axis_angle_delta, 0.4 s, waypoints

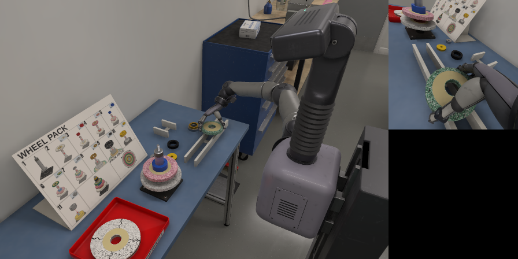R 456 -394 56, -32 41 -85, 83 55 -5, 81, tips 13 -15 101, 18 94 101, 3 92 103, -11 89 102. Base. Camera 38 558 806, 38 -71 -59, -88 -47 0

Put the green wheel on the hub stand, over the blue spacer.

position: 0.6 5.5 6.5; rotation: 0.68 -0.25 0.68 0.1; thumb: -0.2 1.7 0.4; index: -0.1 -1.5 0.4; middle: 0.1 -0.6 0.1; ring: 0.0 -0.5 0.1
base: 0.0 0.0 0.0
